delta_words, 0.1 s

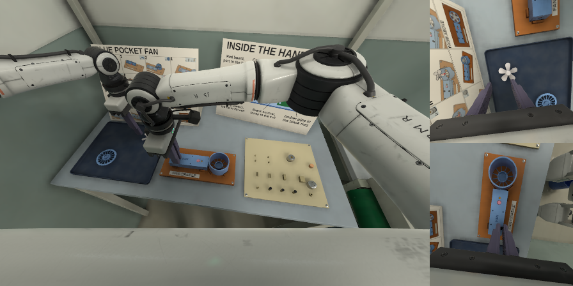R -131 430 237, 0 100 0, -14 0 -99, 7. L -304 449 401, 0 100 0, -14 0 -99, 54. Base. Head 0 55. Camera 492, 0 82 57, 100 0 0

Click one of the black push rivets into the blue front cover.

R down 6 away 1 tipaway 0 close 7 L tipaway 0 close 26 B500500500
